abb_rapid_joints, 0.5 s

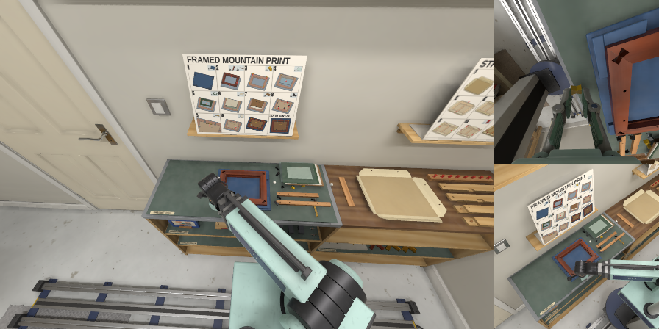R joints -44 82 10 10 -5 -91 -30, 382 291 47, -5 -17 -98, 96 -27 0, 17. Torso joints 664. Base. Head 2 50. Camera 32 173 829, 64 3 -77, 4 -100 0
MoveAbsJ [-43.9,82.5,9.5,9.5,-5.1,-91.2,-29.8], vmax, fine, tool0;
g_MoveTo 17.1;
Set_torso [664.0];
Set_base [0.0,0.0,0.0];
Set_head [2.4,50.0];

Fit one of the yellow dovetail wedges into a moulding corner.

MoveAbsJ [-41.0,88.8,20.7,20.7,-5.6,-97.2,-33.3], vmax, fine, tool0;
g_MoveTo 0.0;
